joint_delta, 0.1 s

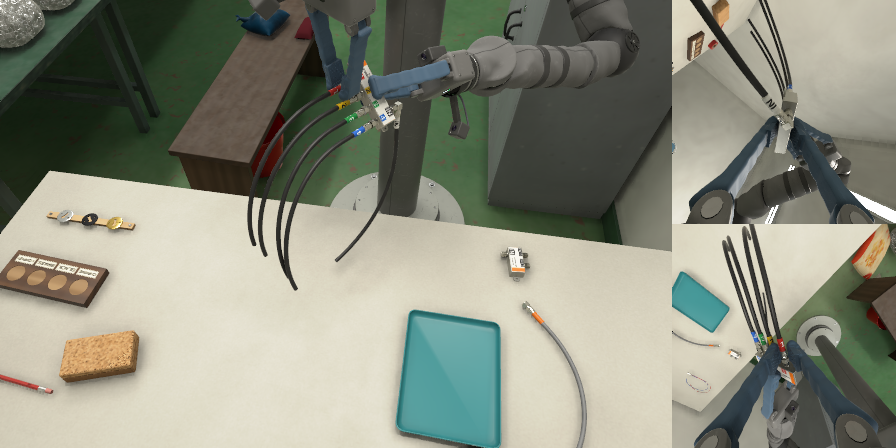R joints 98 9 -72 48 143 -143 -43, 652 -84 335, -5 4 -100, -64 -77 1, 10. L joints 42 29 -53 107 -13 -11 19, 630 -43 311, 65 -73 22, 38 56 74, 16. Camera 1228 13 753, -61 -13 -78, -16 99 -4

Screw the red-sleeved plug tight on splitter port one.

R500500500499501500500497 L502501499499485500486484
